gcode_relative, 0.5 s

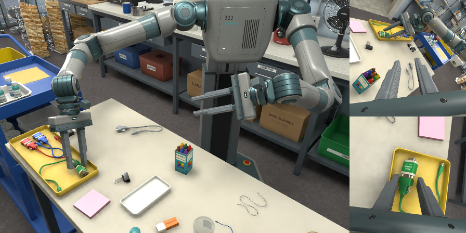R 616 -626 30, 44 9 -89, 69 -67 27, 41. L 596 -229 233, -25 -91 -35, -66 -10 74, 32. Camera 1348 -317 680, -84 2 -54, 3 100 0

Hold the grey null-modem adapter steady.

T1 G91 G1 X-16.5 Y-3.6 Z46.8 A0.1 B0.1 C-1.0 S40.9
T2 G91 G1 X0.5 Y-0.7 Z0.4 A-4.0 B-18.8 C-6.7 S31.9
